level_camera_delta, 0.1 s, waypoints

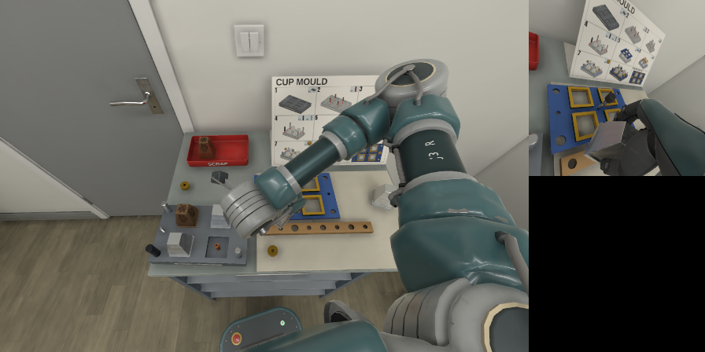R 40 515 255, 4 100 3, 66 -5 75, 45, tips 15 14 125, 24 74 125, 6 74 125, -10 43 56, -22 42 50. Base. Head -16 55. Camera 649, 0 82 57, 100 0 0

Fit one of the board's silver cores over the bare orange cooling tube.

R426499473499467497486t503541487i498479494m499479493r500499500l500500500 B500500500 E500499
